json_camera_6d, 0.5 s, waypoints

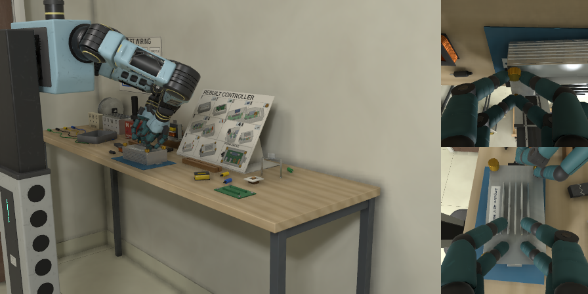R -271 -14 1902, -40 72 57, 71 -16 69, 16, tips 19 -16 131, 19 16 131, -19 16 131, -19 -15 131. L -337 -35 2008, -38 92 -13, 65 16 -75, 10, tips 18 13 130, 19 -14 130, -19 -3 130, -19 6 129. Base. Camera 461, -1 -98 -21
{"right": {"position": [-0.271, -0.014, 1.902], "rotation": [-0.582, -0.678, 0.448, 0.710, -0.156, 0.687], "gripper": 0.016, "thumb": [0.019, -0.016, 0.131], "index": [0.019, 0.016, 0.131], "middle": [-0.019, 0.016, 0.131], "ring": [-0.019, -0.015, 0.131]}, "left": {"position": [-0.337, -0.035, 2.008], "rotation": [0.664, 0.368, 0.651, 0.645, 0.158, -0.748], "gripper": 0.010, "thumb": [0.018, 0.013, 0.130], "index": [0.019, -0.014, 0.130], "middle": [-0.019, -0.003, 0.130], "ring": [-0.019, 0.006, 0.129]}, "base": [0.000, 0.000, 0.000]}

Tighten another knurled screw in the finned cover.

{"right": {"position": [-0.270, -0.006, 1.904], "rotation": [-0.577, -0.679, 0.454, 0.715, -0.153, 0.682], "gripper": 0.016, "thumb": [0.019, -0.016, 0.131], "index": [0.019, 0.017, 0.131], "middle": [-0.019, 0.021, 0.133], "ring": [-0.019, -0.026, 0.135]}, "left": {"position": [-0.337, -0.034, 2.009], "rotation": [0.708, 0.373, 0.600, 0.586, 0.164, -0.793], "gripper": 0.000, "thumb": [0.019, -0.016, 0.113], "index": [0.020, 0.028, 0.098], "middle": [-0.019, 0.034, 0.097], "ring": [-0.019, -0.031, 0.099]}, "base": [0.000, 0.000, 0.000]}
